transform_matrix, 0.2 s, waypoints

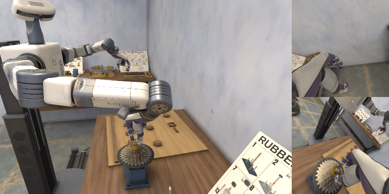R 524 -449 163, 0 1 -100, -50 87 1, 13, tips 15 27 125, 15 66 125, 6 43 74, -10 41 66, -21 39 60. L 466 361 237, 1 -1 -100, -86 -50 -1, 55, tips 15 -12 124, 24 -82 125, 7 -82 125, -10 -40 66, -21 -39 59. Base. Camera 513 -963 526, 9 93 -36, 100 -9 0
right matrix: -0.866 -0.500 0.000 0.524 -0.500 0.866 0.012 -0.449 -0.006 0.011 -1.000 0.163; gripper: 0.013; thumb: 0.015 0.027 0.125; index: 0.015 0.066 0.125; middle: 0.006 0.043 0.074; ring: -0.010 0.041 0.066; little: -0.021 0.039 0.060
left matrix: 0.502 -0.865 0.012 0.466 -0.865 -0.502 -0.008 0.361 0.013 -0.006 -1.000 0.237; gripper: 0.055; thumb: 0.015 -0.012 0.124; index: 0.024 -0.082 0.125; middle: 0.007 -0.082 0.125; ring: -0.010 -0.040 0.066; little: -0.021 -0.039 0.059
base: 0.000 0.000 0.000

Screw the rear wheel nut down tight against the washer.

right matrix: -0.901 -0.433 0.000 0.524 -0.433 0.901 0.010 -0.449 -0.004 0.009 -1.000 0.163; gripper: 0.011; thumb: 0.015 0.030 0.125; index: 0.015 0.062 0.125; ring: -0.010 0.041 0.065
left matrix: 0.502 -0.865 0.012 0.467 -0.865 -0.502 -0.008 0.361 0.013 -0.006 -1.000 0.237; gripper: 0.056; little: -0.021 -0.040 0.059
